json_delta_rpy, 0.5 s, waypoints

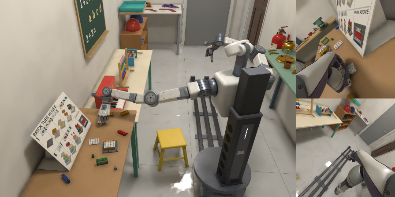R 564 -26 234, 0 0 -100, 100 0 0, 96, tips 15 -12 123, 21 106 124, 4 106 125, -13 107 122, -28 104 102. L 164 904 5, -5 9 -99, 95 -31 -7, 8, tips 18 -30 106, 18 -62 108, 6 -43 70, -10 -40 62, -21 -39 56. Base. Camera -1167 780 1076, 82 -13 -56, -17 -99 -2

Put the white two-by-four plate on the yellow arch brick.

{"right": {"position": {"x": 0.0, "y": -0.1, "z": 0.0}}, "left": {"position": {"x": 0.0, "y": -0.1, "z": 19.9}, "rotation": {"roll": -0.1, "pitch": -0.2, "yaw": 0.2}, "grip": 0.06, "thumb": {"thumb_x": -0.1, "thumb_y": 0.0, "thumb_z": -0.9}, "index": {"index_x": 0.1, "index_y": 2.1, "index_z": -0.9}, "middle": {"middle_x": 0.0, "middle_y": 0.0, "middle_z": -1.2}, "ring": {"ring_x": -0.1, "ring_y": -0.1, "ring_z": -1.3}, "little": {"little_x": 0.1, "little_y": -1.0, "little_z": -1.2}}, "base": {"forward": -0.5, "left": 0.1, "turn_left": 0.0}}
